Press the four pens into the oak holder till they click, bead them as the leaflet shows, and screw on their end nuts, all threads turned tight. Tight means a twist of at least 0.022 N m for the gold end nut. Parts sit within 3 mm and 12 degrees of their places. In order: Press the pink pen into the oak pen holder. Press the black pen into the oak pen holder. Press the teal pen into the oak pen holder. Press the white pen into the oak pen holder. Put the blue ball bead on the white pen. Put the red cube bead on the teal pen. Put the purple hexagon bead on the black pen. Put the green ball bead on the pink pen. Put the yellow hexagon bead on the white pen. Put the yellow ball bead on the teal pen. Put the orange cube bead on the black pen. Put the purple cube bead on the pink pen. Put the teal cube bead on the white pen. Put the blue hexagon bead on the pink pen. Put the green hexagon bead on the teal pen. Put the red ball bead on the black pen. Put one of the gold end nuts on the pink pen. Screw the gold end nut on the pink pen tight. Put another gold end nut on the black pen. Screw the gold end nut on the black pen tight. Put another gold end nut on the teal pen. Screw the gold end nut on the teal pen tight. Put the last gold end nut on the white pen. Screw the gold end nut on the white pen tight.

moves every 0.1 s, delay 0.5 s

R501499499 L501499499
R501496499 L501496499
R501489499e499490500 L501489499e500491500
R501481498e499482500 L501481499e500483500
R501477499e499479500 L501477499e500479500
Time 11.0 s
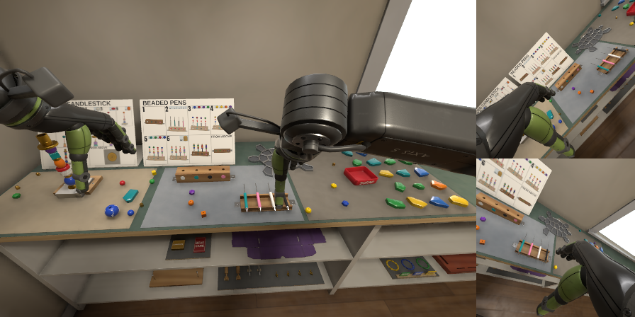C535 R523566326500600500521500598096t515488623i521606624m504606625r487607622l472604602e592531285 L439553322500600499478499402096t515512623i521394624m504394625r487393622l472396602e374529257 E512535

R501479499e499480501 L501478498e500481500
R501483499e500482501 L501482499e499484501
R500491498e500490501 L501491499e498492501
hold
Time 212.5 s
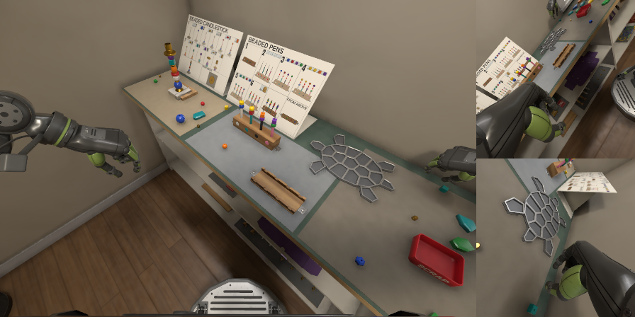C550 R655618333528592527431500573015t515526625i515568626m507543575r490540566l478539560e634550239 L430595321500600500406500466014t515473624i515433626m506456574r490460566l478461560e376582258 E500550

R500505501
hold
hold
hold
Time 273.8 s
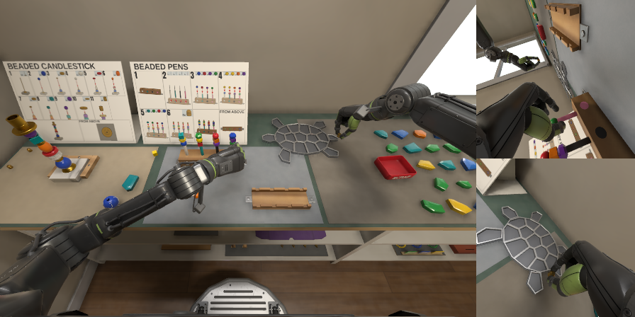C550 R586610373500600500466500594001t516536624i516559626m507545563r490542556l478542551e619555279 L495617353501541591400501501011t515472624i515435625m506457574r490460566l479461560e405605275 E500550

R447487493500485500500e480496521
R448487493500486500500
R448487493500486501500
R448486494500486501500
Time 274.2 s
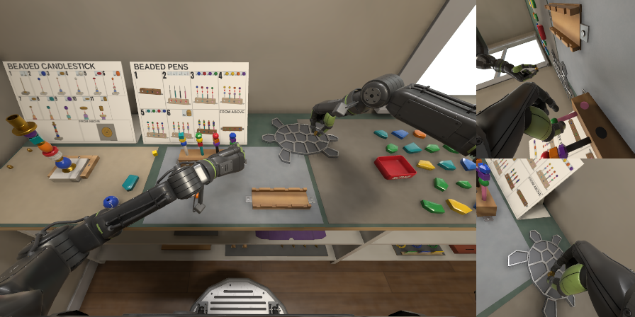C550 R564605371500600500447500585001t516536624i516558626m507545563r490543556l478542551e615554285 L495617354501541591400500501011t515472624i515435625m506457574r490460566l479461560e406605275 E500550

R449487493500486500500
R448487493500486500500
R448487493500486500500e464494521
R449488493500486500500e464493518
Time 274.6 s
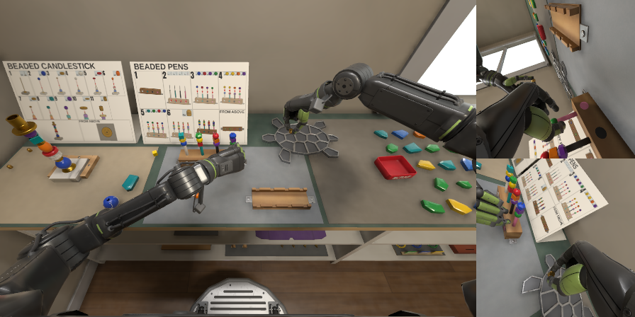C550 R541600368500600500429500571001t516536624i516558626m507545563r490543556l478542551e607552294 L496617353501541591400501501011t515472624i515435625m506457574r490460566l479461560e406605275 E500550

R454492494500488500500
R462498495500490501500
R477503496500493501500
R493507498
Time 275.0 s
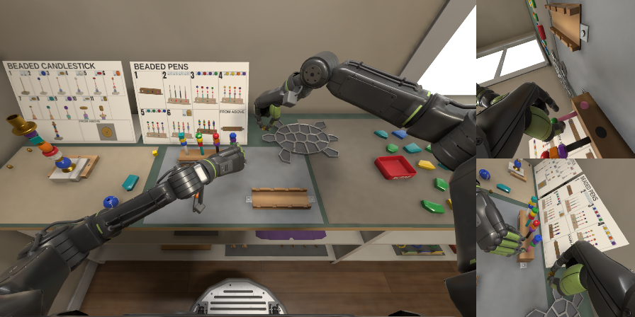C550 R518594365500600500416500554001t516536624i516558626m507545563r490543556l478542551e594552303 L496617353501541591400501501011t515472624i515435625m506457574r490460566l479461560e406605275 E500550

R500505499
hold
hold
R501499499
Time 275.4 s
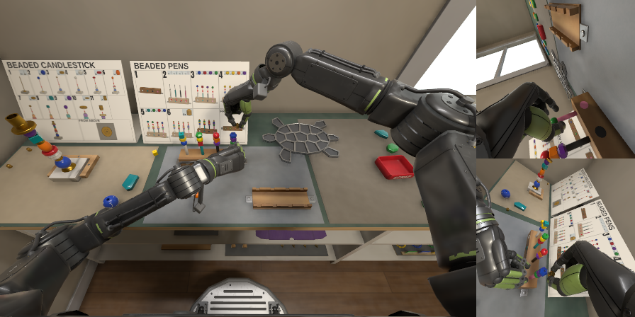C550 R498591363500600499407500537001t516536624i516558626m507545563r490543556l478542551e580550310 L496617353501541591400501501011t515472624i515435625m506457574r490460566l479461560e406605275 E500550

hold
hold
R501499499 L501499499
R502499499
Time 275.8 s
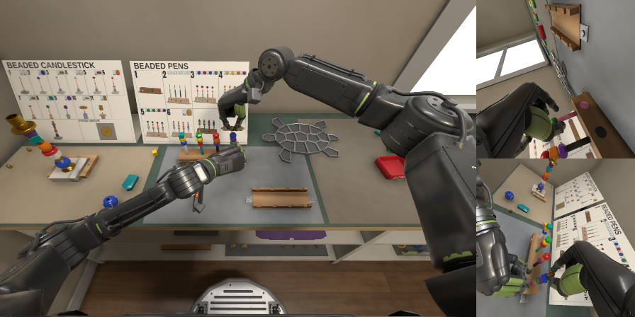C550 R495593363500600499406500534001t516536624i516558626m507545563r490543556l478542551e577551310 L496617353501541591400501501011t515472624i515435625m506457574r490460566l479461560e406605275 E500550

L501499499
L501499499
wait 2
R500500500 L501501504
R501501500 L501503509
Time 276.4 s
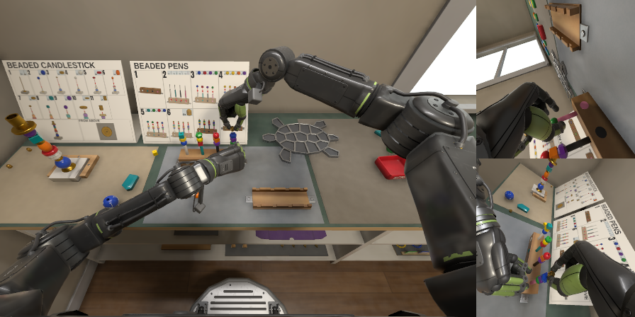C550 R496593363500600499406500535001t516536624i516558626m507545563r490543556l478542551e578552310 L496617353501541591400501501011t515472624i515435625m506457574r490460566l479461560e406605275 E500550

L501505513
Rt503509497 L501505513
R500499499 L501504509
L500501505
Rt501508498 L500500502
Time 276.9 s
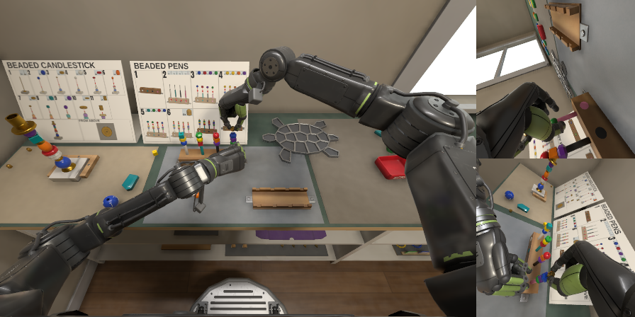C550 R496594363500600499406500535001t516536624i516558626m507545563r490543556l478542551e578552310 L496617354501541591400501501011t515472624i515435625m506457574r490460566l479461560e406605276 E500550

Rt499505499i500494498r500500501
Rt498503499i500496498m500499502r500499502l501499502
Rm500499503r500499503
Rt499504499m500499504r500499503l501499503 Lt500494500i500504500
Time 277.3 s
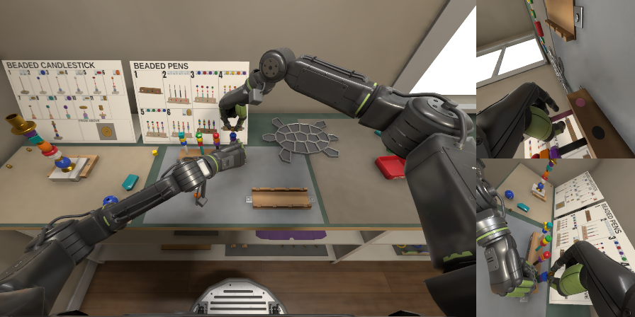C551 R496594363500600499406500535001t517536624i516559626m507545563r490543556l478542551e578552310 L496620360501541591400501501011t515472624i515435625m506457574r490460566l479461560e408604278 E500550

Rt500505499
Lt500494500i500505500
Lt500495500i501505500
Lt500495500i501505500
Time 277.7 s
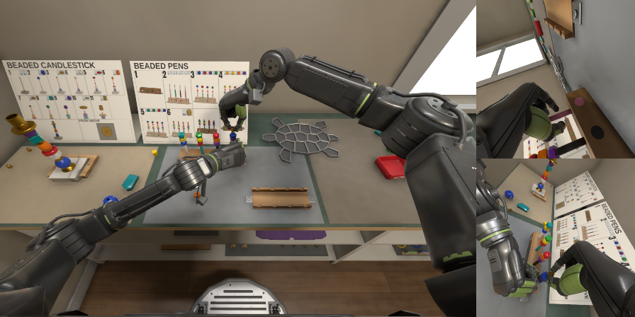C550 R496594363500600499406500535001t517535625i516559625m507545563r490543557l478541551e578552310 L496620360501541591400501501011t515472624i515435625m506457574r490460566l479461560e408604278 E500550

Lt500499500i501505500
Lt500498499i500501499
Lt501487495i501512495m500500498r500500499l500500498
Lt503475490i504522490m500500497r500500497
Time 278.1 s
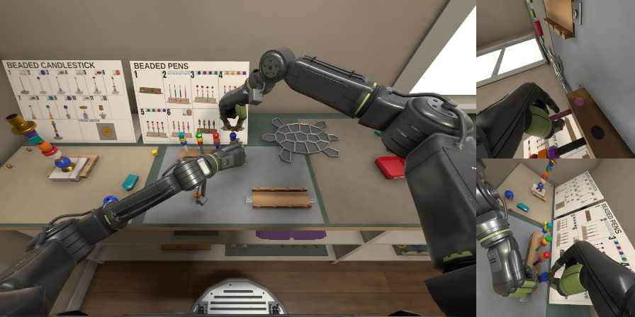C550 R496594363500600499406500535001t516535625i516559625m507544567r490542560l479540554e578552310 L496620360501541591400501501003t515466625i515439625m506457574r490460566l479461560e408604278 E500550

Lt504469486i506529486l501500497
Lm500500497r500500497
Lm500500497r500500497l501499497
Lm500500497
Lm500500497r500500497l500500498
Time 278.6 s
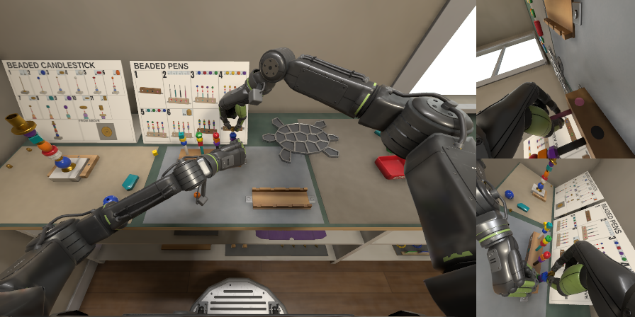C550 R496594363500600499406500535001t516536625i516559625m507544567r490542560l479540554e578552310 L496620360501541591400501501000t515464624i516443625m506457574r490460566l478461560e408604278 E500550

Lm500500497r500499497l500500498
L500498499
L500496499m500500497r500499497l500499498
L500494499
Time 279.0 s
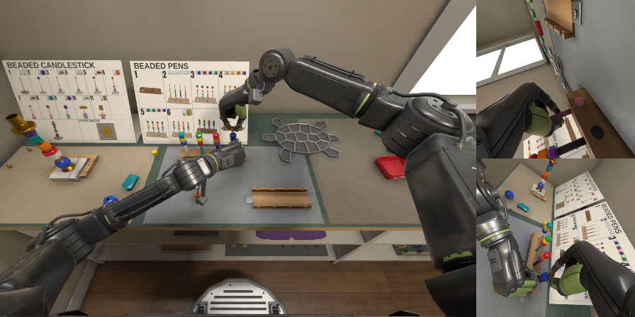C550 R496594363500600499406500535001t516536625i516559625m507544567r490542560l479540554e578552310 L496620360501541591400501501000t515463624i516444625m506456570r490460562l479460556e408604278 E500550

L501496499
L501499499m500499498r500499499l500499498
L500502498
L500506498
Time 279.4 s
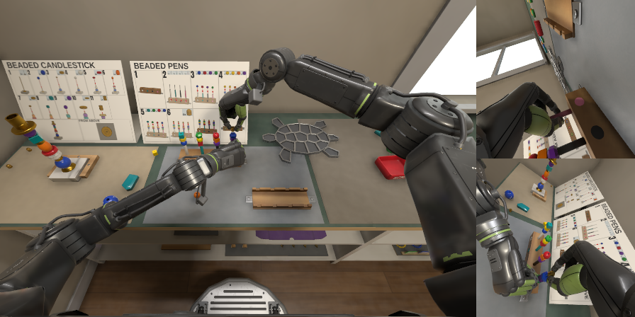C550 R496594363500600499406500535001t516536625i516559625m507544567r490542560l479540554e578552310 L496620360501541591400501501000t515463624i516444625m506456567r490459558l479460553e408604278 E500550

L500506500m500500499r499499499
L499508500
L499510499
L499512499
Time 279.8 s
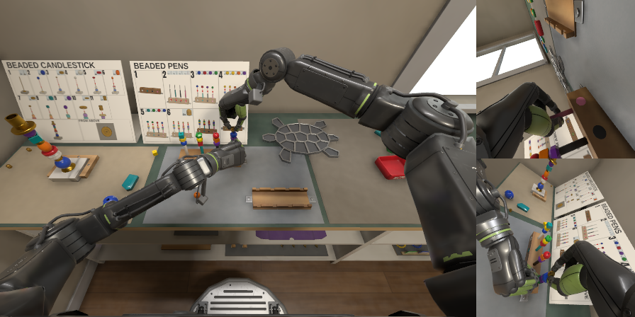C550 R496594363500600499406500535001t516536625i516559625m507544567r490542560l479540554e578552310 L496619360501540591400501501000t515463624i516444625m506455564r490458557l478459551e408604279 E500550

L499513499
hold
Rt499505498m500500501r500500501 L500512500
hold
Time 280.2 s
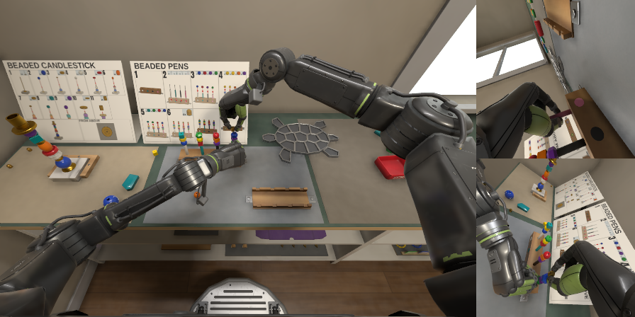C550 R496594363500600499406500535001t516536625i516559625m507544567r490542560l479540554e578552311 L497620361501539592400501501000t513462624i516444625m506455563r490457556l478458551e409605278 E500550

hold
hold
L499509499
L499508499
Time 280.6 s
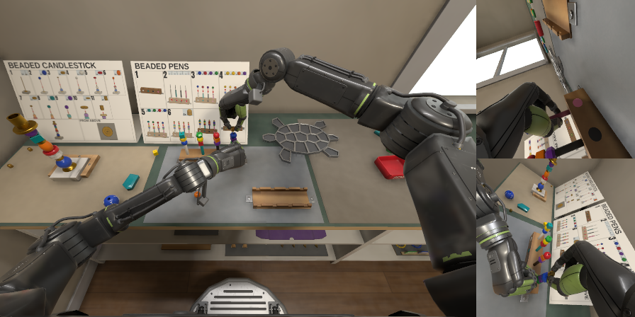C550 R496594364500600499406500535001t516536625i516559625m507544567r490542560l479540554e578552311 L497621361502539592400502501000t512463624i516444625m507455563r490457556l478458551e409605278 E500550

hold
hold
R501500499
R501502499 L500507500
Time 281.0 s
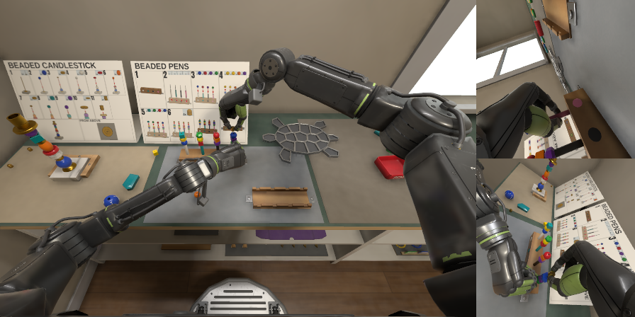C550 R496594364500600499406500535001t515536624i516559625m507544568r490542560l479540554e578552311 L497621361502539592400502501000t512463624i516444625m507455563r490457556l478458551e409605278 E500550

R501503500
R502502500 L500507499
R501501499 L500506499
hold
hold
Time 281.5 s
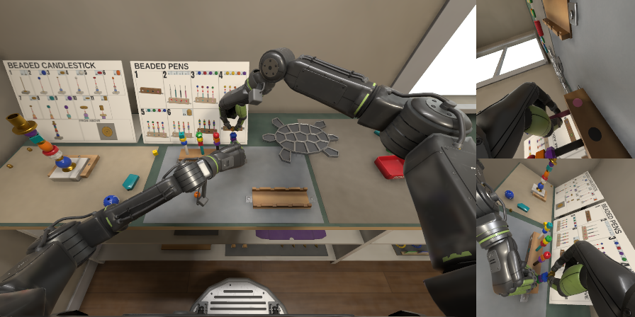C550 R496594364500600499406500535001t515536624i516559625m507544568r490542560l479540554e578552311 L496621361502539592400502501000t512463624i516444625m507455563r490457556l478458551e409605278 E500550

hold
R501500500
hold
R501502500
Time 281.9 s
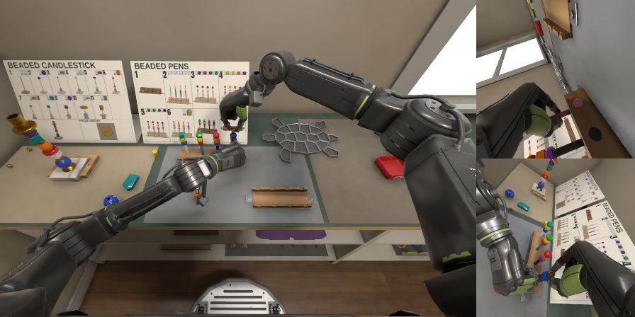C550 R496595364500600499406500535001t515536624i516559625m507544568r490542560l479540554e578553311 L497621361501539592400501501000t512463624i516444625m507455563r490457556l478458551e409605278 E500550

R501504499
R501505499500501500500
R501502500501508500500
R501499500500499500500 Lt505471486r500499500
R500500499
